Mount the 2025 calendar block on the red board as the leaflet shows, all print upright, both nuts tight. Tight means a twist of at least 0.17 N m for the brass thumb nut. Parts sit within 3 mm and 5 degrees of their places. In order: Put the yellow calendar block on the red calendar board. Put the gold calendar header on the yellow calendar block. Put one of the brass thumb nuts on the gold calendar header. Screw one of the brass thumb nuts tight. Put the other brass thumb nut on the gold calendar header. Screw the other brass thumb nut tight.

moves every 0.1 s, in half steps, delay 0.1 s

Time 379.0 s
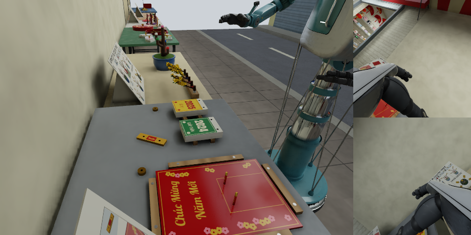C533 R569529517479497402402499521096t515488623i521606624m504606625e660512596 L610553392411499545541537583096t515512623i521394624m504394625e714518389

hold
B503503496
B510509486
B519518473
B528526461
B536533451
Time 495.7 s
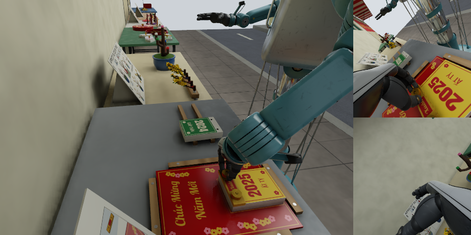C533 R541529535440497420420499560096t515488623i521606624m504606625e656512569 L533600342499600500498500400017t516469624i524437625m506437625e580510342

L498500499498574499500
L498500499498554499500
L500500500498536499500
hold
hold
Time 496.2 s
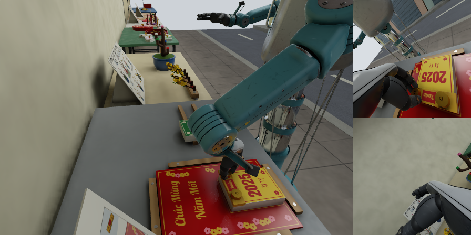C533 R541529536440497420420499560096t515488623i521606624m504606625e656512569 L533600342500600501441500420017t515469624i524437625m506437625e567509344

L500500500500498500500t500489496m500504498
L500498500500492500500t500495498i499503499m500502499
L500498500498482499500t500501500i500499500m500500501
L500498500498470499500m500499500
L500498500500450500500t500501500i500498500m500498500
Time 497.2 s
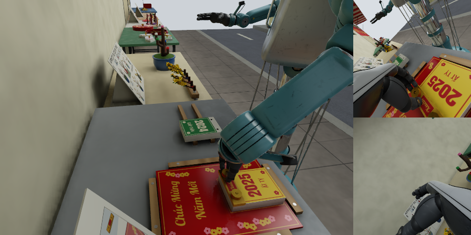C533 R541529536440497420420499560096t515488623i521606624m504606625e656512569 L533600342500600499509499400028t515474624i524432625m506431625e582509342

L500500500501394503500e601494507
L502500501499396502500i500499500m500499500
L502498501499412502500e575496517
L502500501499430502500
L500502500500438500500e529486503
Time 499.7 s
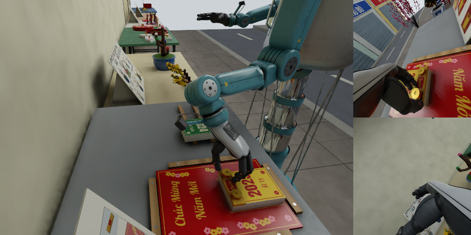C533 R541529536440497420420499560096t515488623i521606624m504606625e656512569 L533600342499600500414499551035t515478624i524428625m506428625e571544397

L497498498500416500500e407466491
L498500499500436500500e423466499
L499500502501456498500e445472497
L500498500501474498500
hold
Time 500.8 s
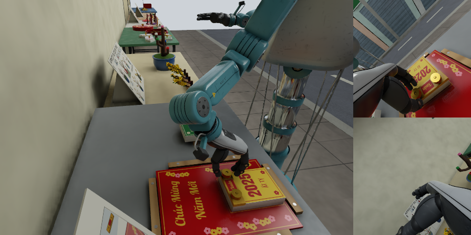C533 R541529536440497420420499560096t515488623i521606624m504606625e656512569 L533599342500600500402500479029t515475624i524431625m506431625e548535394

Lt500497499i499501499m500501499
Lt501492498i499502499m500502498
L500502500500502500500t501489497i499504499m500505498
L500502500500512500500t500492498i500503499m500503499e497500515
L500500500500526500500t500492498i500504499m500504499e496502528
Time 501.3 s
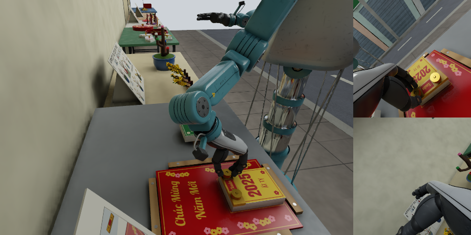C533 R541529536440497420420499560096t515488623i521606624m504606625e656512569 L533599342500600500402500480018t515470624i523436625m506436624e548535394

L499500502500544500500e504506544
L500502500498564499500t500491498
L500502500497584501500t500490497i499505499m500504499
L500502500499600502500t501489497m500505498
L500502500500608500500e610536537
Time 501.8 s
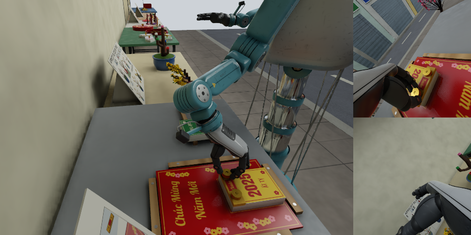C533 R541529536440497420420499560096t515488623i521606624m504606625e656512569 L533599343500600500407500536017t516469624i524437625m506437625e554539405

L501500498500608500500t501488497i499506499m500506499e638532499
L499500497499608502500t500488497e663522450
L499500497499608502500e672500405
L500502500500610500500e662472373
L502502501503610499500e637448375
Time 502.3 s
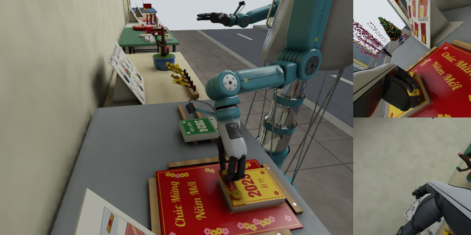C533 R541529536440497420420499560096t515488623i521606624m504606625e656512569 L533599342500600498481502598017t516470624i524438625m506438625e591545400

L502502501504608501500
L502502501504608501500e585424395
L502502501502608501500
L500502500502608501500
L500502500503610499500e488374352
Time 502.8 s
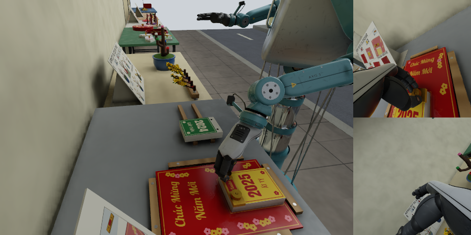C533 R541529536440497420420499560096t515488623i521606624m504606625e656512569 L533599343500600499573501568017t516469624i524438625m506438625e618528370

L500502500503600499500
L501502498503566499500
L501502498503534499500
L500502500503520499500
L500502500503518499500
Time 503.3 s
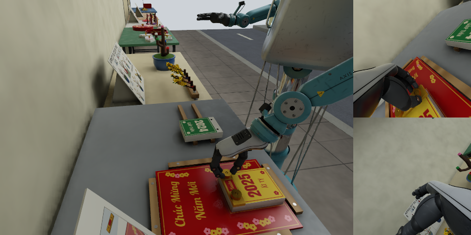C533 R541529536440497420420499560096t515488623i521606624m504606625e656512569 L533599343500600500599500510017t516469624i524438625m506438625e611503343

L500502500501518498500
L500502500500518500500e483488489
L502502501500518500500e492500497
L500502500500516500500e494500498
L501502498499516497500e491498496
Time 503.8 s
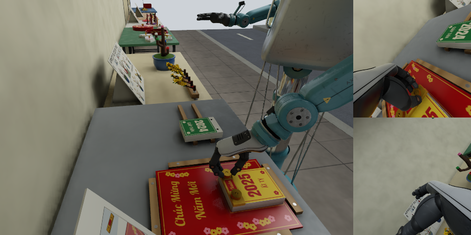C533 R541529536440497420420499560096t515488623i521606624m504606625e656512569 L533599343500600500600500493017t516469624i524438625m506438625e605498339

L501502498499518497500e492500497
L499504497500518500500e493504500
L499502497500524500500e506514509
L499502497500544500500
L499502497500564500500
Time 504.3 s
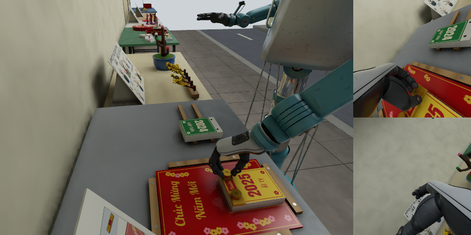C533 R541529536440497420420499560096t515488623i521606624m504606625e656512569 L533599343500600500596500474017t517469624i524437625m506438625e605499339

L500502500500578500500t498488497i499506498m500505498
L500504500500592500500
L500502500501604498500e411512489
L498502499499610497500
L498502499498610499500
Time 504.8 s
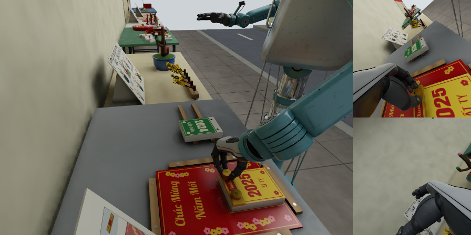C533 R541529535440497420420499560096t515488623i521606624m504606625e656512569 L533600343500600500547500412017t516470624i524438625m506438625e596510342

L498502499500610500500
L498502499499604497500
L498502499499590497500
L498502499498574499500
L498500499498554499500
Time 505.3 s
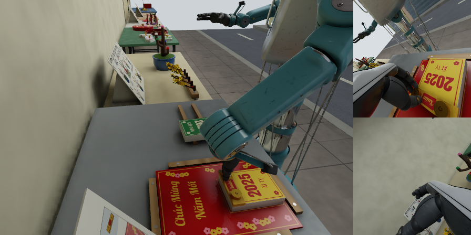C533 R541529536440497420420499560096t515488623i521606624m504606625e656512569 L533600343500600501458501409017t516470624i524438625m507438625e572510343

L498500499498536499500e474492502
L498502499498518499500
hold
hold
L500502500500496500500t499492498i499504499m500503499
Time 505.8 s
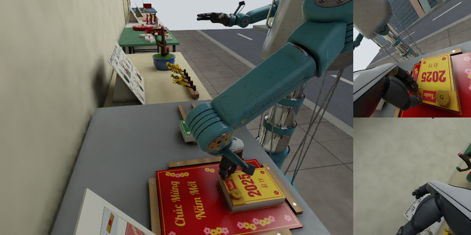C533 R541529536440497420420499560096t515488623i521606624m504606625e656512569 L533600342500600500439500421017t516469624i524437625m507438625e566509344

L500500500500492500500t500498500i500501500m500501500
L500500500500482500500t500501500i500499500m500499500
L500502500500470500500t500501500i500499500m500499500
L500502500500452500500t500502500i500498500m500498500
L500500500500432500500t500502500i500497500m500497500
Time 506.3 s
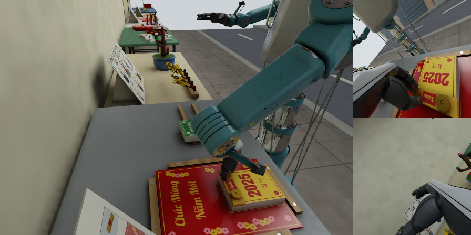C533 R541529536440497420420499560096t515488623i521606624m504606625e656512569 L533600343500600500454500411021t516471625i524436625m507436625e568509343

L503500499500414500500t500507500i500493500m500493500
L503500499500400500500t500507500m500493500
L503500499500394500500t500505500e597498495
L501500498500394500500i499498500
L500500500499394502500
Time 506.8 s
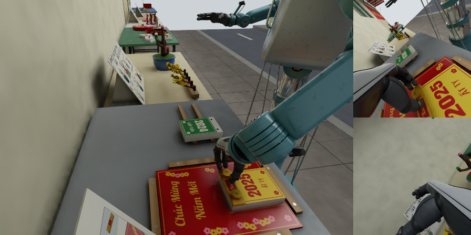C533 R541529536440497420420499560096t515488623i521606624m504606625e656512569 L533600343501600500529500404035t515478625i524429625m507429625e587510342

L500500500499396502500
L502498501501414503500
L501500503501432503500e548490508
L499502502500440500500e529482500
L500500500500444500500e521482497
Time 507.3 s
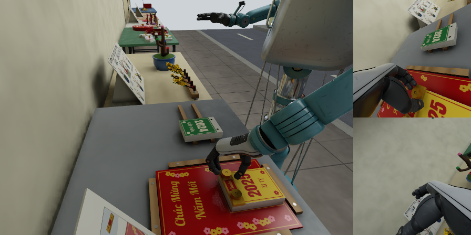C533 R541529536440497420420499560096t515488623i521606624m504606625e656512569 L533600342501600500593499463036t515479625i524428625m507428625e607508344

L501498503500452500500
L499498504501456503500
L498498503501458503500
L500500500500458500500
L498502499500448500500
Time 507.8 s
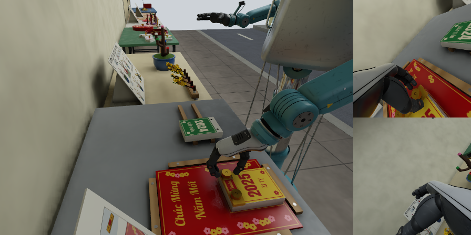C533 R541529536440497420420499560096t515488623i521606624m504606625e656512569 L533599343500600500600500506036t515479625i524428625m507428625e616511350

L498502499500424500500
L502502501499404497500e494604657
L503502502499394497500e470576624
L502502501498392499500e455550578
L498500499498392499500e444536540
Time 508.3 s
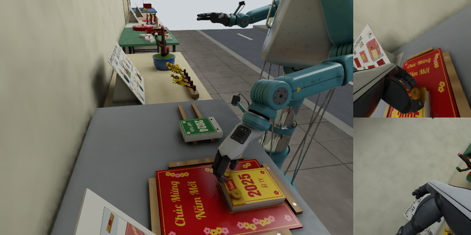C533 R541529536440497420420499560096t515488623i521606624m504606625e656512569 L533600343500600502566499576036t515479625i523428625m507428625e617535383

L497500498497392498500e432530512
L497498498497394498500e412532520
L497498498498394499500
L497500501498394499500
L497500501499394497500e379512530
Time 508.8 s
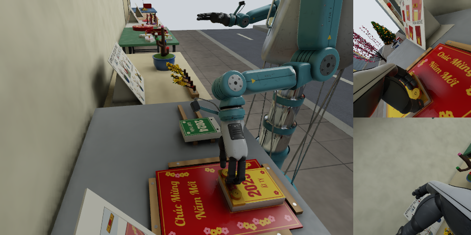C533 R541529536440497420420499560096t515488623i521606624m504606625e656512569 L533600343499600500472499596036t515479625i523428625m507428625e598544393

L497500501499394497500
L498500499501394498500
L498500499501394498500
L496498499501400498500
L497498498501412498500e411468482
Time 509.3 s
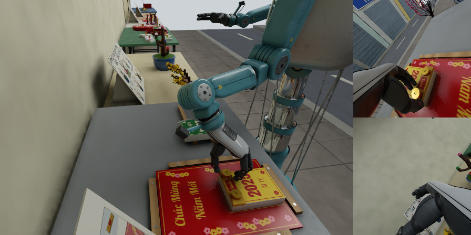C533 R541529536440497420420499560096t515488623i521606624m504606625e656512569 L533600343500600500404500529036t515479625i523428625m507428625e567543397

L498498499500430500500e426468489
L499500502500450500500e444472494
L499500502500468500500
L500500500501486498500
hold
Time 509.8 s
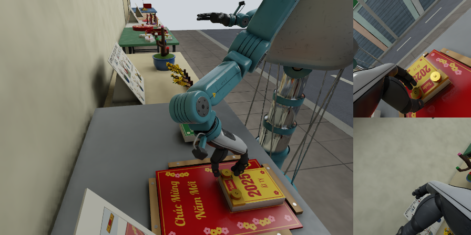C533 R541529536440497420420499560096t515488623i521606624m504606625e656512569 L533600343500600500402500479036t515479625i523428625m507428625e550536394

L500500500500500500500
hold
Lt500494500i500504500m500505500
Lt500488500i500510500m500510500
Lt500488500i500512500m500511500
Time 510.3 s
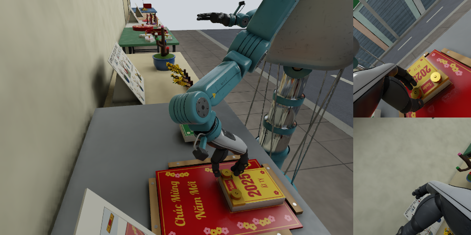C533 R541529536440497420420499560096t515488623i521606624m504606625e656512569 L533600343500600500402500479031t516476625i524430625m507431625e549536394

Lt500495498i500502499m500502499
Lt500492497i500502498m500502498
Lt501486495i499505498m499504497
L500500500500504500500m499505498e493500507
L501498498500514500500e493500517
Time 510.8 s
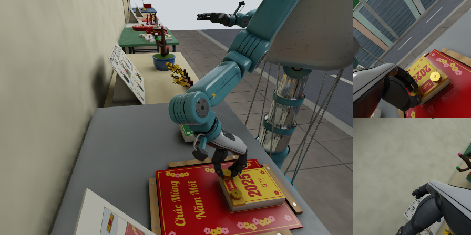C533 R541529535440497420420499560096t515488623i521606624m504606625e656512569 L532600343500600500402500479017t515469624i524436625m506437624e549536394

L500498500500530500500m500505499e497504529
L500498500498548499500i499506498e510510543
L500498500497568501500i499507498
L501498498499588502500m500505498
L501498498500602500500
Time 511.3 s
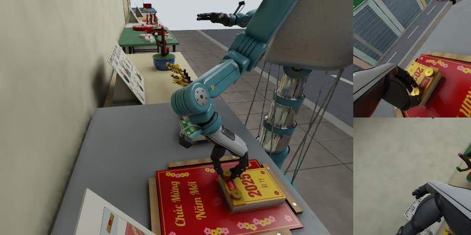C533 R541529536440497420420499560096t515488623i521606624m504606625e656512569 L533600343500600500403500522017t516468624i524436625m506437625e552538403

L499498497500606500500e612534527
L499498497499608502500e643530485
L498496496499608502500e666516435
L499498497499608502500e664490398
L501500498502608501500e647466389
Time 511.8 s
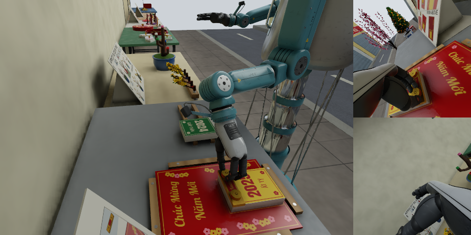C533 R541529536440497420420499560096t515488623i521606624m504606625e656512569 L532600343500600499466501594017t515469624i523436625m506438625e585546403

L501498498502608501500
L501498498502608501500e602440405
L500498500502608501500
L500498500502608501500
L498498499502608501500e524388360
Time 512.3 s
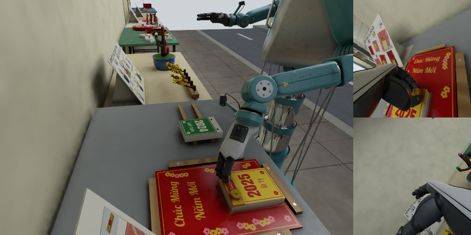C533 R541529535440497420420499560096t515488623i521606624m504606625e656512569 L533600343501600499561500579017t516469624i524436625m506438624e616533376

L499498497502608501500
L499498497503594499500
L499498497503560499500
L499498497503532499500
L499498497502520501500
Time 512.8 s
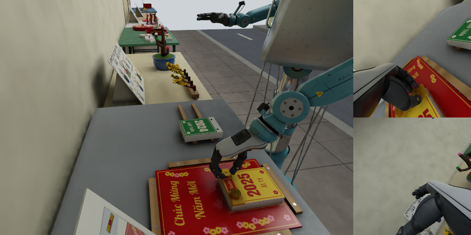C533 R541529535440497420420499560096t515488623i521606624m504606625e656512569 L533600343500600499599500513017t516469624i524436625m506438624e612505344

L501498498500518500500
L501498498501518498500e478478483
L500500500501518498500t499488497e482486488
L500498500500518500500e490492493
L501498498500518500500e491498496
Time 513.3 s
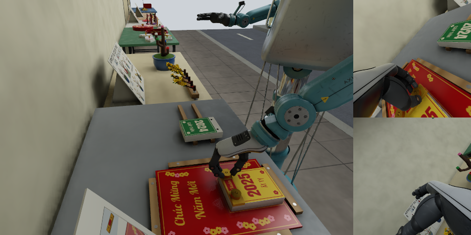C533 R541529535440497420420499560096t515488623i521606624m504606625e656512569 L533600343500600500600500496017t516469624i524436625m506438624e605499339

L501500498500518500500e492498497
L499500497498518499500
L498498499500520500500e499504502
L498498499500536500500
L500500500500558500500
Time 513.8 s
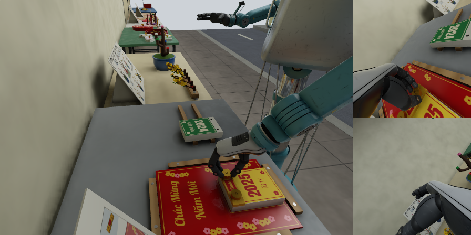C533 R541529536440497420420499560096t515488623i521606624m504606625e656512569 L533600342501600500597499477017t515468624i524436625m506438624e604498338

L500500500500572500500
L500500500500586500500
L499500502500600500500
L499500502500608500500e402504488
L500500500500610500500
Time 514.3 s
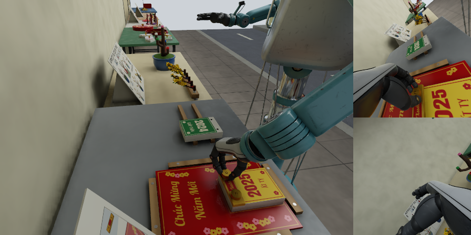C533 R541529535440497420420499560096t515488623i521606624m504606625e656512569 L533600342500600500554500416017t515468624i524436625m506438624e598510343

L500498500500610500500
L500498500498608499500
L500498500497598498500
L498498499498582499500
L499498497498562499500
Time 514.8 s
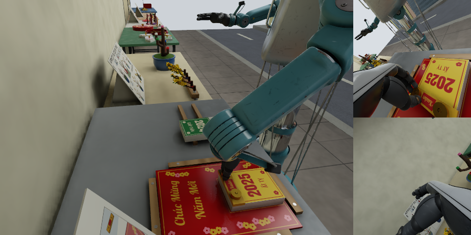C533 R541529535440497420420499560096t515488623i521606624m504606625e656512569 L533600343499600500463500407017t515468624i524436625m506438625e573510343

L501498498498542499500
L501498498498524499500
hold
hold
hold
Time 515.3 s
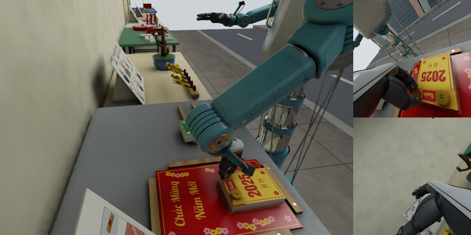C533 R541529535440497420420499560096t515488623i521606624m504606625e656512569 L533600342500600500439500421017t515468624i524436625m506438625e566509344

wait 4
L500498500500498500500t500493498i499504499m500504498
L501498498500492500500t500499500i500501500m500501500
L501498498500482500500t500501500i500499500m500499500
L501498498500470500500t500501500i500498500m500499500e514496493
L500498500500450500500t500502500i500498500m500498500
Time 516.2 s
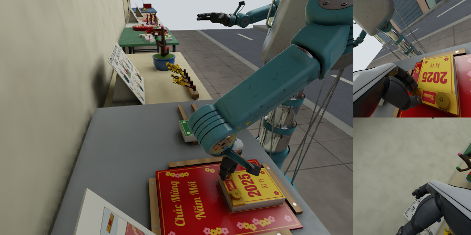C533 R541529536440497420420499560096t515488623i521606624m504606625e656512569 L533600342500600500447500415020t514470624i524435625m506436625e567510344

L502500501500432500500t500502500i500497500m500498500
L502502501500414500500t501508500i500493500m500493500
L503502499500402500500i500495500
L503500499502396501500e597498495
L502500501502394501500
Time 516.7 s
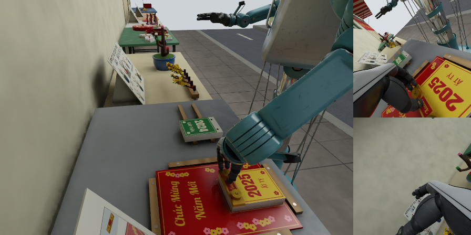C533 R541529536440497420420499560096t515488623i521606624m504606625e656512569 L533600342501600500518500402034t515477624i524428625m506429625e582510342

L500500500499392502500
L500500500499396502500
L499498502501414503500e572494515
L499500502501430503500
L502502501500438500500e530480498
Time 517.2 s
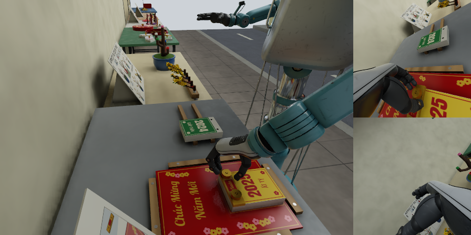C533 R541529536440497420420499560096t515488623i521606624m504606625e656512569 L533599342500600500588500453035t515478624i524428625m506428625e606508344

L502500501500444500500e521482497
L499500504500452500500
L498498506502458501500
L498498503501460503500
L500500500499458502500
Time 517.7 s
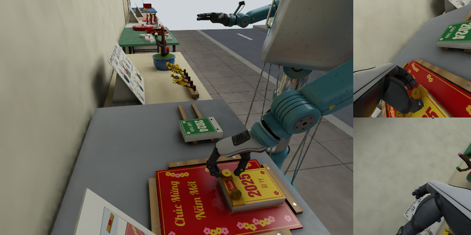C533 R541529535440497420420499560096t515488623i521606624m504606625e656512569 L533599343500600501600500498035t515478624i524428625m506428625e613507346

L498500499500448500500
L498502499500424500500
L502504501499402497500e494604657
L503502502499394497500e470576624
L500500500498392499500e455550578
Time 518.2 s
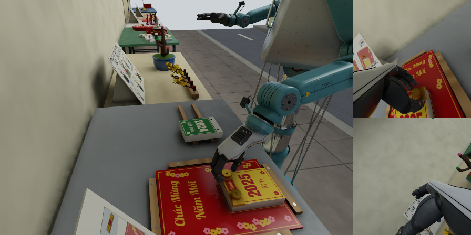C533 R541529536440497420420499560096t515488623i521606624m504606625e656512569 L533600343500600502579499561035t515478624i524428625m506428625e619531377

L499500497498392499500e443536539
L497500498497392498500e432530512
L497498498497394498500e412532520
L497498498498394499500
L497500501499394497500
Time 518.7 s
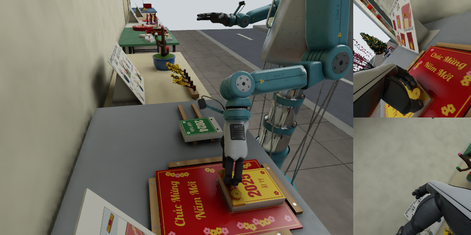C533 R541529535440497420420499560096t515488623i521606624m504606625e656512569 L533599342499600500491499600035t515478624i524428625m506428625e603542389

L497500501499394497500e379514530
L497500501499394497500
L498500499499398497500
L497498501501412498500
L497498501500430500500
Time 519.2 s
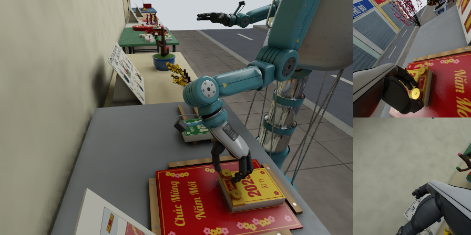C533 R541529536440497420420499560096t515488623i521606624m504606625e656512569 L533600342500600500413500549036t515478624i524428625m506428625e573544397

L498500499500450500500
L498500499501468498500
hold
L498500499500496500500
hold
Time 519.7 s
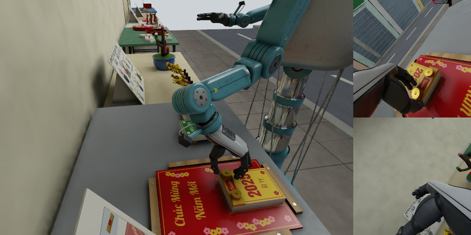C533 R541529536440497420420499560096t515488623i521606624m504606625e656512569 L533600342500600500402500518036t515478624i524428625m506428625e561541395

hold
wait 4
Lt500495500i500504500m500504500
Lt500489500i500510500m500510500
L500502500t500488500i500512500m500512500
Lt500495499i500502499m500502499
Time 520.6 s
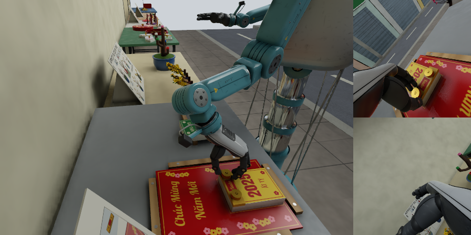C533 R541529536440497420420499560096t515488623i521606624m504606625e656512569 L533600342500600500402500517022t515472625i524434626m506434625e560541395

Lt501490497i499503499m500503498
Lt501483494i499505498m500507497
L500500500500504500500t501482494i499508498m500508497
L500500500500514500500i499508498m500509497
L500500500500530500500t501484495
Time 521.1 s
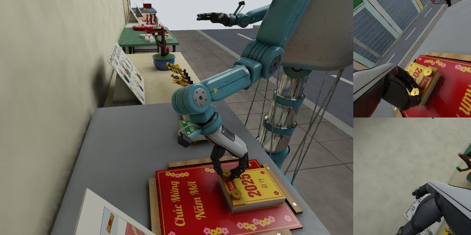C533 R541529536440497420420499560096t515488623i521606624m504606625e656512569 L532600342500600500402500520016t516468624i524438625m506436625e561541395

L502500501500548500500t500489497i499505499m500506498e550514505
L502500501500566500500
L501500498500584500500t500487496i499505498
L501500498500596500500t500485495i499506498m499507497
L503500499499600502500t501483495i499507498m499508497
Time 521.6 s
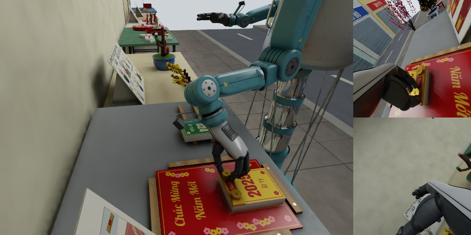C533 R541529536440497420420499560096t515488623i521606624m504606625e656512569 L532600342500600500429500571017t516469624i523438625m506436625e575545397

L503500499499602502500t501482494i499507498e615492471
L501500498500602500500m500508497e618474439
L501500498500600500500t500482494e612454404
L501500498502600501500
L502500497502602501500e582430403
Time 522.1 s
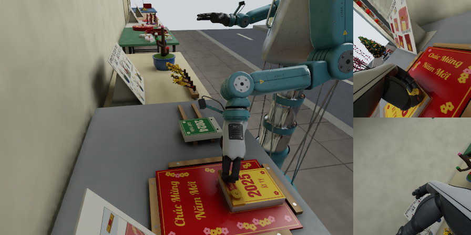C533 R541529536440497420420499560096t515488623i521606624m504606625e656512569 L533600343500600499515501599016t516468624i523438625m506437625e605540385

L502500497502602501500
L499500497502602501500
L499500497502600501500e505392378
L501500496502592501500
L499500497502570501500
